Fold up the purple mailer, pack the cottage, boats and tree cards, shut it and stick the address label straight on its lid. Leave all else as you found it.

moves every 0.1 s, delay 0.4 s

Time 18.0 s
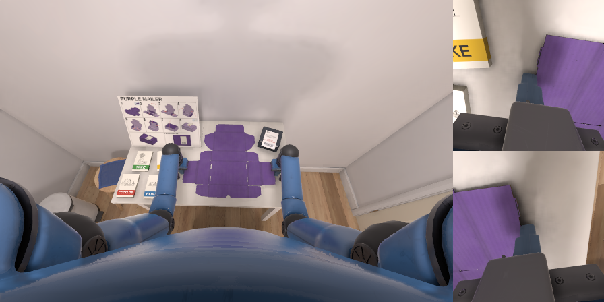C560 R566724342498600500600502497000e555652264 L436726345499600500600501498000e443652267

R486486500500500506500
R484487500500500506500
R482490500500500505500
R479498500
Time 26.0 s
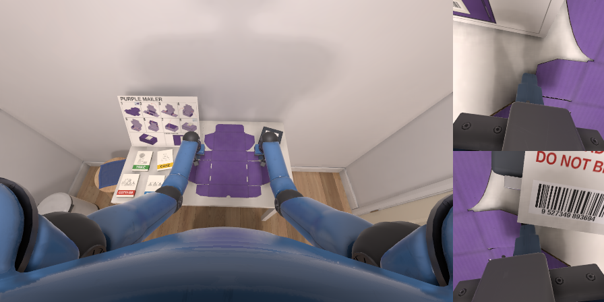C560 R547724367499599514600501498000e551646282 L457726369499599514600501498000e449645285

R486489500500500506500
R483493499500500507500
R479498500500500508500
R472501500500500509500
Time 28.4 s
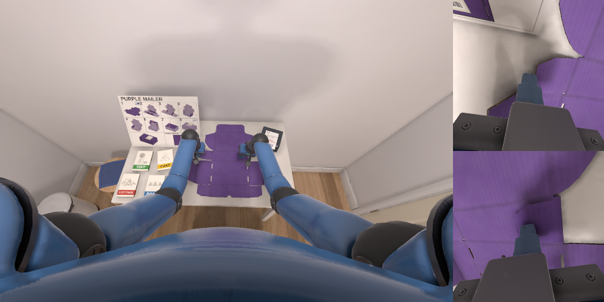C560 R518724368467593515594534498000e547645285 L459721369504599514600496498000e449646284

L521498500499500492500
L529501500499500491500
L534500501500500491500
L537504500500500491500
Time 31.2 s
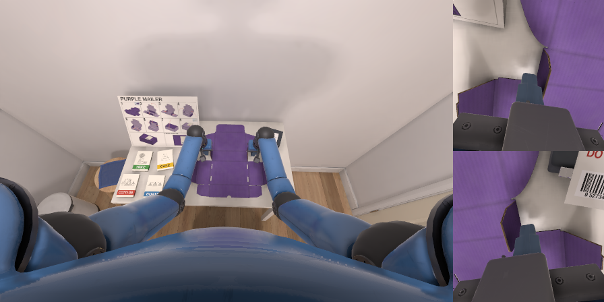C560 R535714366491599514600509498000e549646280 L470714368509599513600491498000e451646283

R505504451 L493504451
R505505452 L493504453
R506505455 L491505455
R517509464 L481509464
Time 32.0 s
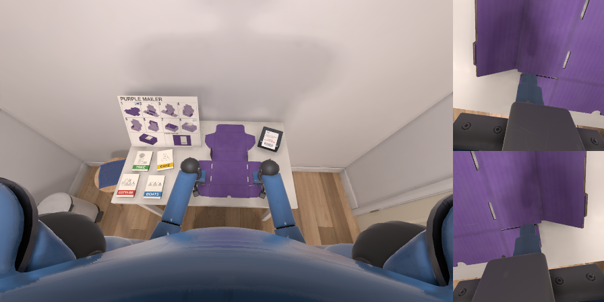C560 R542719323501600509600500498000e553654241 L461719325500600509600500498000e444654244

hold
L500500500
hold
hold
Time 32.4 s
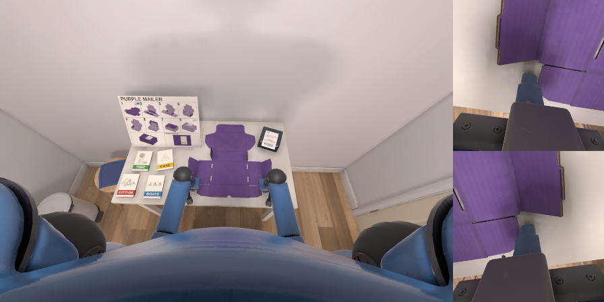C560 R548725318500600509600500498000e553654234 L454724320500600508600500498000e443654237

R500500500
R500502501 L502502501
R499505501 L504505501501501500500
R498505500 L505505501
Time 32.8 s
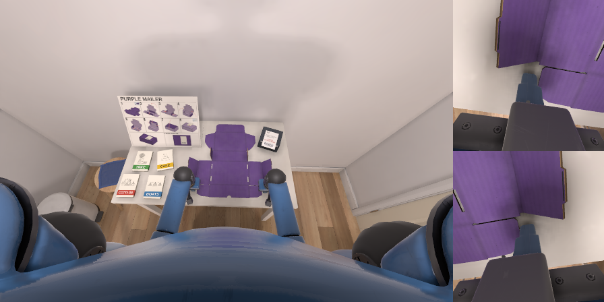C560 R548725318501600509600500498000e553654234 L454725320500600508600500498000e443654237

R496502499 L505503499
R495501500500500501500 L504501500
R495501500
R495500500
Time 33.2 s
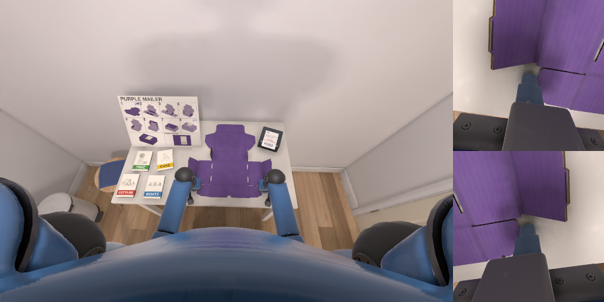C560 R548726318501600509600500498000e553654234 L456726320500600509600500497000e443654237

R496498500
R496495500 L502501500
R495493500500500502500
R495493500500500504500
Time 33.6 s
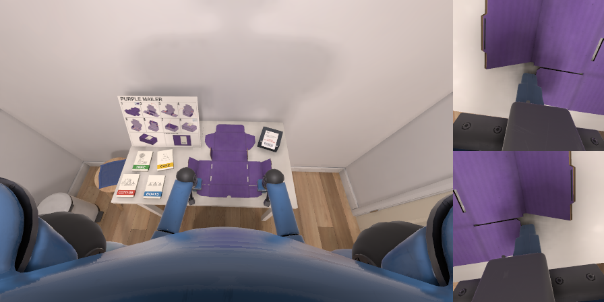C560 R547726319501600509600499498000e553654235 L456726321499600509600501497000e443654238

R494491501500499506500
R493490501500499506500
R491489500500500506500
R489488500500500506500
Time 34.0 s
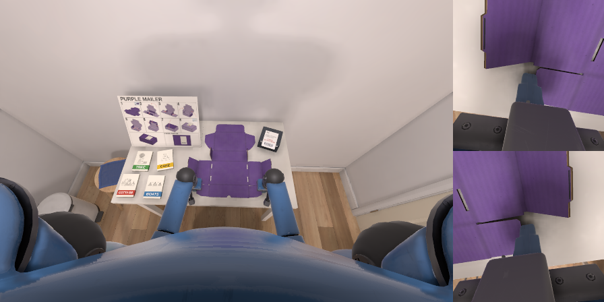C560 R546724318500600509600500498000e553654235 L456726321499600509600501498000e443654238

R488488501500500506500
R486491501500500507500
R483495500500500507500
R476499500500500508500
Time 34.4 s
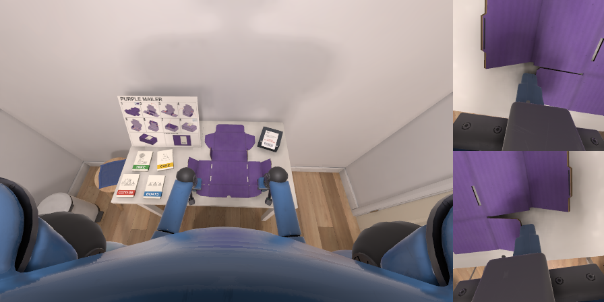C560 R544719319493599509600507498000e553654234 L456726321499600509600501498000e443654238

R469498501500500509500
R464500501500500510500
R461507501501500510500
R465513501501500509500
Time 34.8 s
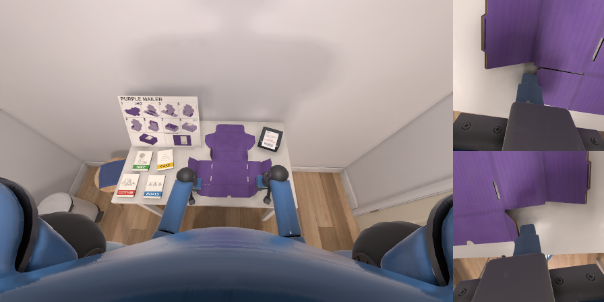C560 R538716319484598509599516498000e553654234 L456726321499600509600501497000e443654238

R475518501500500507500
R485518501500500504500
R494514500
R499508500 L502501500
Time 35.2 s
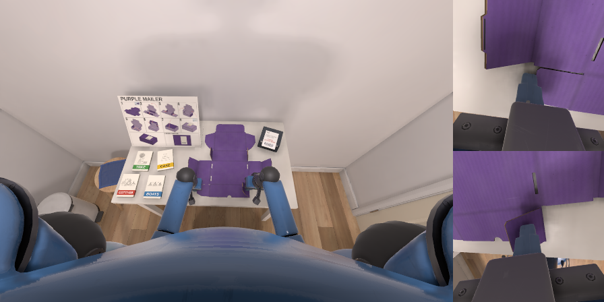C560 R522718319471595510596529498000e554654235 L457726321500600509600501497000e443654238

L504501500
L505500500
L504498500
L504495500
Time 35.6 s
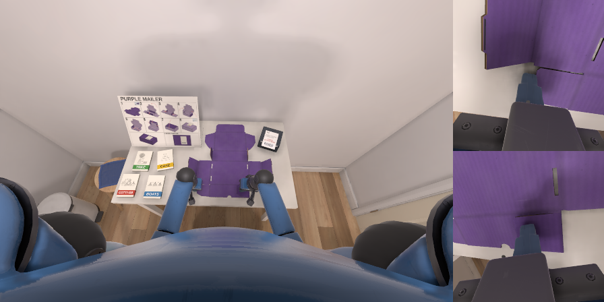C560 R517724319466594510594534498000e554654237 L457726321500600509600501497000e443654238

L505493500500500497500
L506492500500500496500
L506491500500500495500
L507490501499501494500
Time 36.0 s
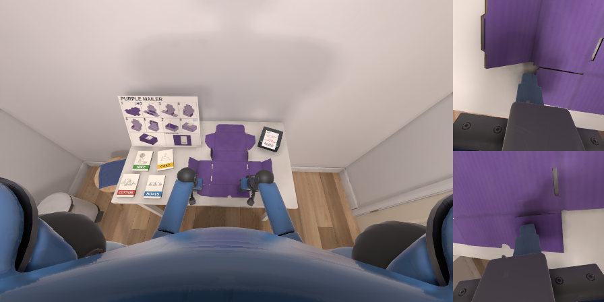C560 R517724319466594510594534498000e554654237 L457726321499600509600501498000e444654238

L508490500499501494500
L510489501500500494500
L512488500500500494500
L514490500500500494500
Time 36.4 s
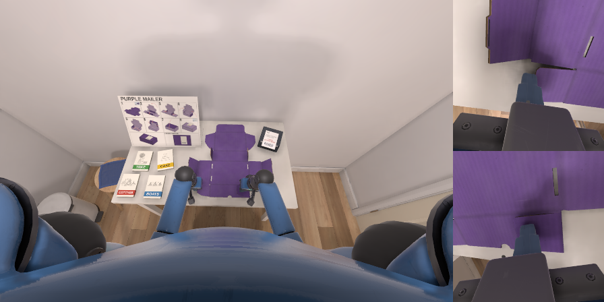C560 R517724319467594510594534498000e554654237 L458722321503600509600497498000e443654237

L517495500499501493500
L524499500499501492500
L531498500500500491500
L536501499500500490500
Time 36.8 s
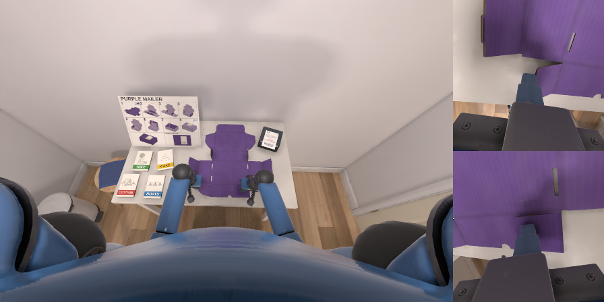C560 R517724320467594510594534498000e554654237 L461716321511599509599489498000e443654237

L539507499499500491500
L535513500499500492500
L525519500500500493500
L514519500500500495500
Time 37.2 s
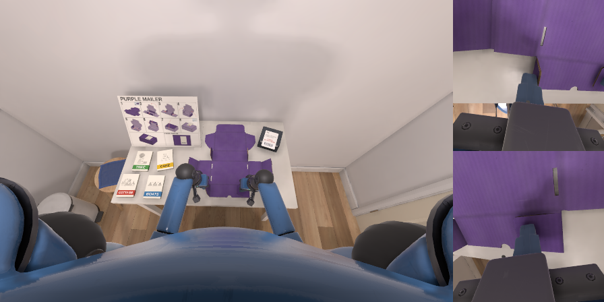C560 R517724319466594510594534498000e554654237 L473715320523597509597477498000e443654237

L506514500
L501508501
hold
R501499500500500499500 L498499500500500501500
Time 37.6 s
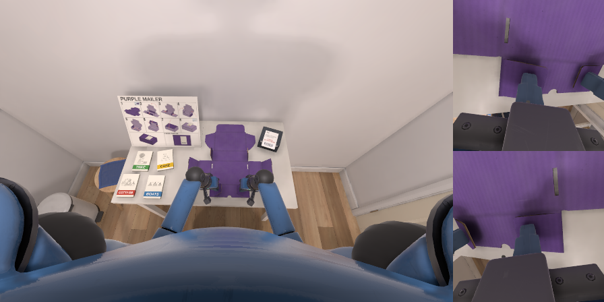C560 R517724319466594510594534498000e554654237 L486722320533594508594467498000e443654240

R505489500499500497500 L494489501500500503500
R514481500499500494500 L486481501500500507500
R524478499500500490500 L476478501501500511500
R531483498500500487500 L468483500501500513500
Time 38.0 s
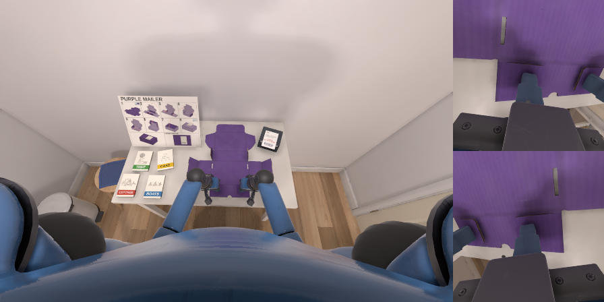C560 R517724320466594510594534498000e554654238 L487724320534594508594466498000e443654241

R535491498500500486500 L465491500500500513500
R528497499500500489500 L472496500500500511500
R514499500 L487499500
hold
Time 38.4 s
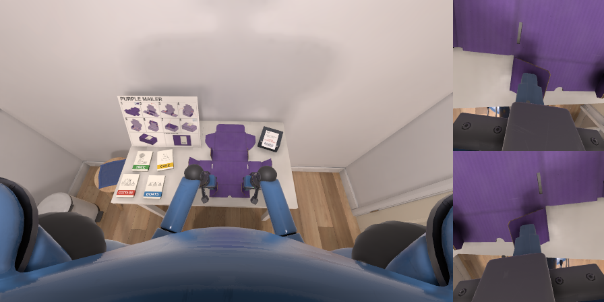C560 R525716319478597509597523498000e554654235 L479716320522597509597478497000e443654239

hold
L500500500
hold
hold
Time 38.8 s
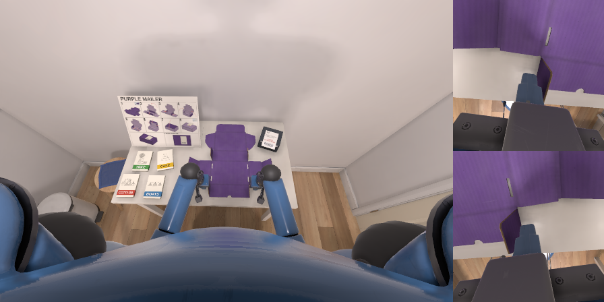C560 R534714318489599509599511498000e554654234 L470714320511599509599490497000e442654238

R499500501
hold
hold
hold
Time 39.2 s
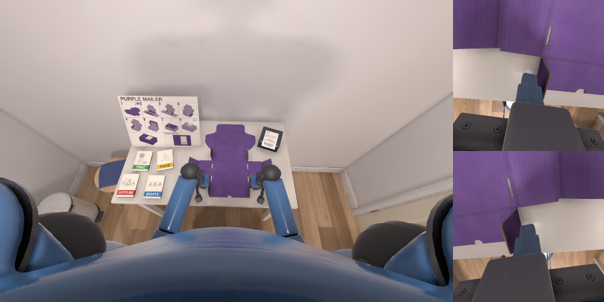C560 R534714319490599509599511498000e554654234 L470714320510599509599490497000e442654238

R499495509501493501500 L501491500500507501500
R498491518503485501500 L502483500500515502500
R498489521503483501500 L503482500500517502500
R497490520503484501500 L504486499500517501540
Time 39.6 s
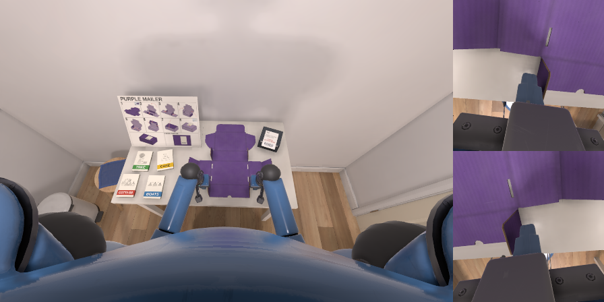C560 R534714319490599509599511498000e554654235 L470714320510599509599490497000e442654238

R496491519503484501500 L504491499500517501540
R494492517503483501540 L503495499500517502540
R490494516504483502540 L502497499500516502540
R487498514504484502540 L503498499500516501540
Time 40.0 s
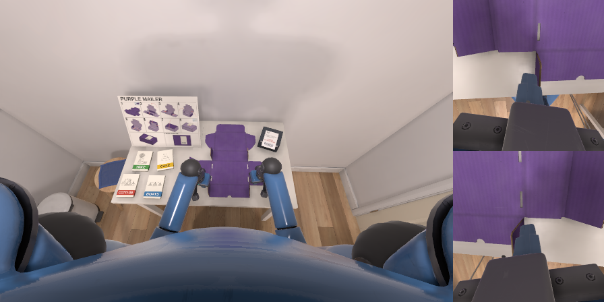C560 R533711326486598510598512519000e553654240 L471708320510599507597492477000e443654239

R484501511503484501540 L503499499500517501540
R481503509503484501540 L503500498500517502540
R479505508503484502540 L503500498500517502540
R479505507503484502540 L503500499500516501534
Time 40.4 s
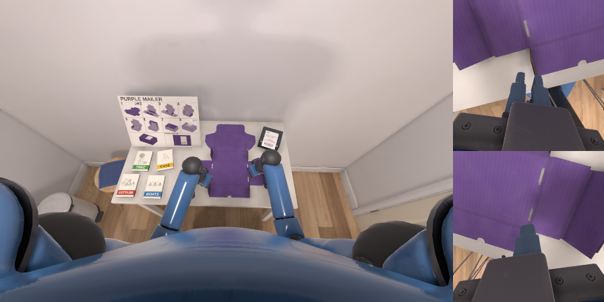C560 R529708334481597511589512544000e552654247 L472706319509600504588494453020e443654241

R479506506504483501540 L504500499500516501500
R478506507504483501539 L504500499501517502500
R478506507503484502500 L503501499501517502500
R478505507503484502500 L502502499500516502500
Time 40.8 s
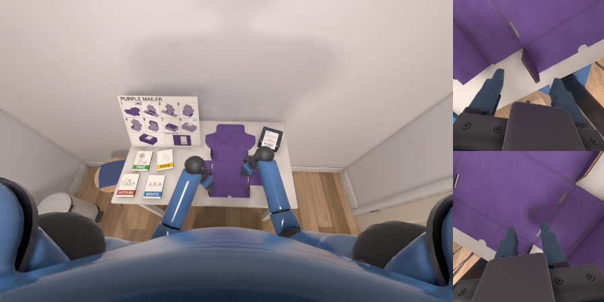C560 R521710338476597510575512565043e551654253 L473706319507600502572496431078e443654242

R478505506503484501500 L502504499500516502500
R479505507504484501500 L503507499500517501500
R480506506503484502500 L502512499500517501500
R480507506503484502500 L500517499500516502500
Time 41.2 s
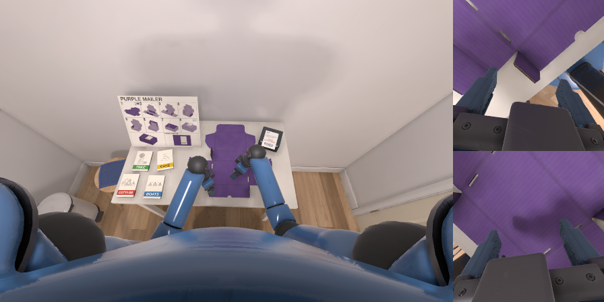C560 R511712341472595509555509583090e549653258 L475706318505600502552499415090e444654243

R481510505503483502500 L499519499500516502500
R483513502503483501500 L500519500500517501500
R485516501504484501500 L500519500500517501500
R488516500504486502500 L499517500501515502500
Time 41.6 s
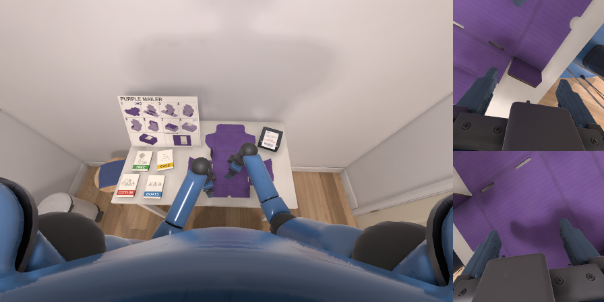C560 R502715344468594505533506594090e546652264 L476710318503600500528500404090e444654244

R493510499502491501500 L499510500501509501500
L500503499500503500500
hold
hold
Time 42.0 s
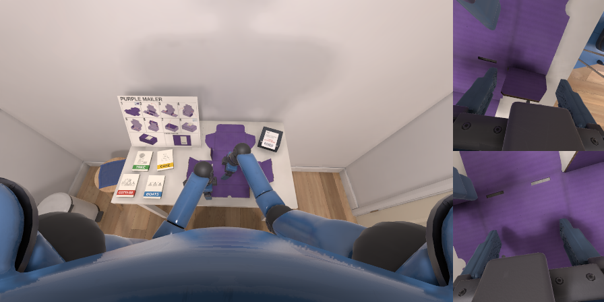C560 R494722345465594502507501600090e542650270 L476719318500600500503500400090e444654245

hold
hold
L500500501
hold
hold
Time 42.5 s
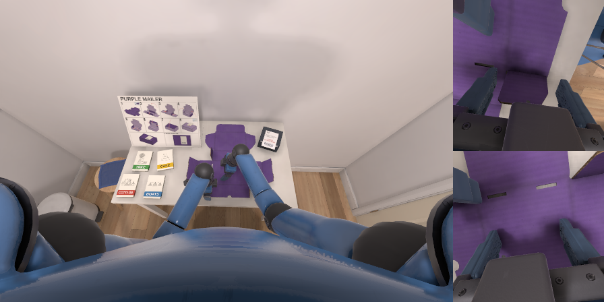C560 R493723345464593501502500600090e542649272 L475721318500600500497500400090e444654245

hold
R500506501 L501498508
R500513501 L502497515
R499513501 L501494514
R499516500500500500500 L500490510
R499516500 L500488511
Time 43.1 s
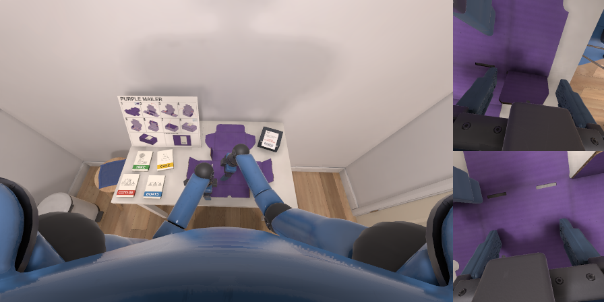C560 R493723345464593501502500600090e542649272 L475721318500600500497500400090e444654245

R499517500 L500488515
L500488518
L500488520
L500490522
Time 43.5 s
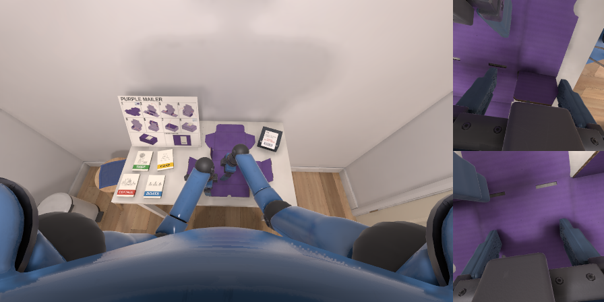C560 R492725347464593501502500600090e540648276 L476718325500600501497501400091e446654251

R499516499 L501493524501499500490
R500512499 L501496523
R500508499 L500497522501500500478
R500507499 L499500521
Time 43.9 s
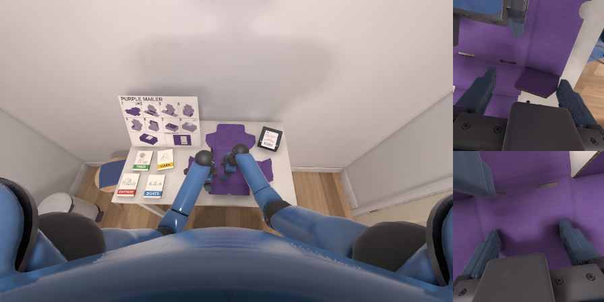C560 R493725348464593501502500600090e541648276 L476712329500600499497499400092e448654256

L500504518
L500505517
L500506517
L500507512
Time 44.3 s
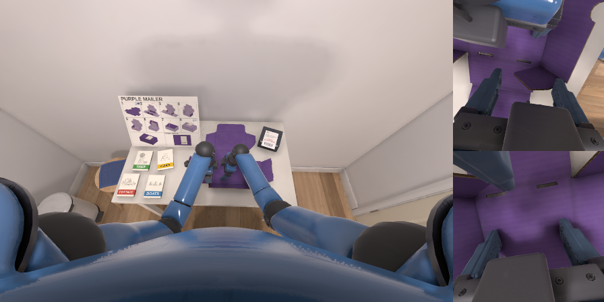C560 R493725347464593501503500600090e541648275 L476708336499600499498499400070e450653263

R501504500 L500508505
R505485502
R509463504
R510451502
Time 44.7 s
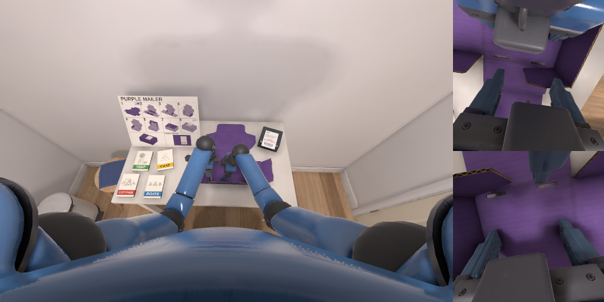C560 R493725346464593501502500600090e541649274 L476709343499600499498499400070e452652268

R510453497
R506471497
R501491499
hold
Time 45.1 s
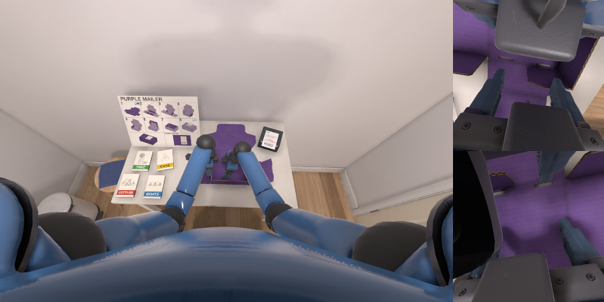C560 R495717346464593501502500600090e542649271 L477710344499600499498499400070e452651268

R500500501
R500500497
R498501478
R496506461500501500500
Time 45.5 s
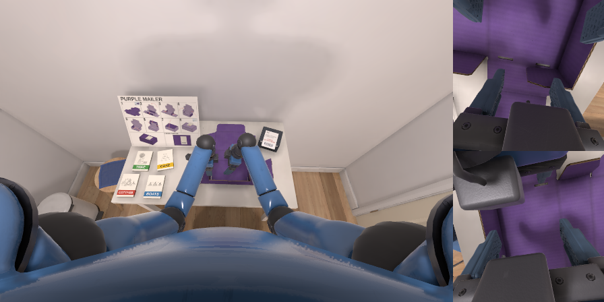C560 R498704346464593501502500600090e544650270 L476709344499600499498499400070e452651269

R494522472
R492537493
R493540506499500500500
R494535510498499500500
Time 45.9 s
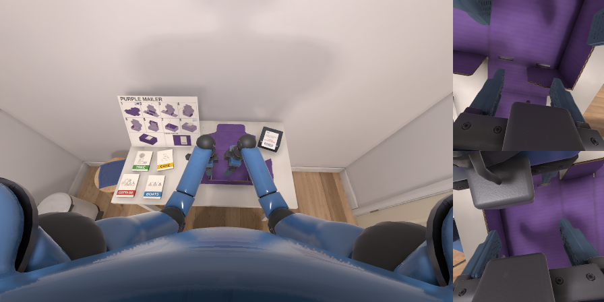C560 R497704341464593501502500600090e545651265 L477710344499600499498499400070e452651268

R495526508498499500500
R496518504498500500500 L499504501501500499521
R498509501 L499494513
R500506499499500500500 L500485529501501500500
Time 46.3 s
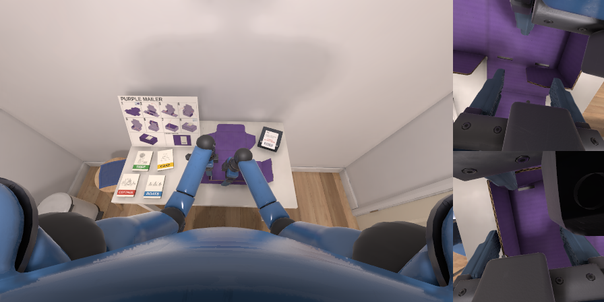C560 R494718336464593501503500600090e545652263 L476709344499600500498500400070e452651269

L501487545
L501497552
L501507548
L501516538500500500500
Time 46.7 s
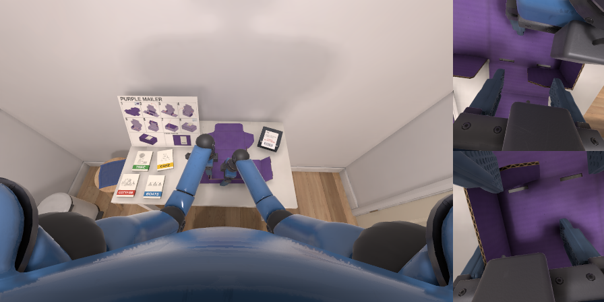C560 R493725338464593499502502600090e543651267 L476709347500600500498500400070e452651271

L501532521
L500543506
L499531500
hold
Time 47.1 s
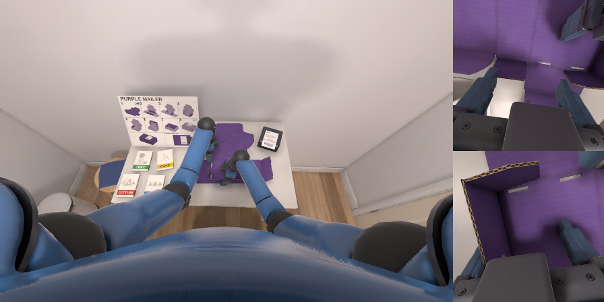C560 R493725338464593500502501600090e543651266 L477706367500600500497500400090e456642290

hold
hold
hold
hold
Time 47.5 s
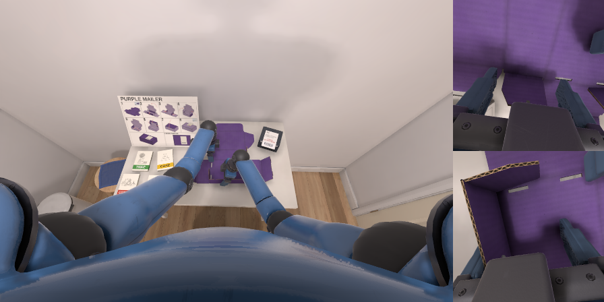C560 R493725338464593500502501600090e543651266 L477720372500600500497500400090e458636299

L500502501
L500503502
hold
hold
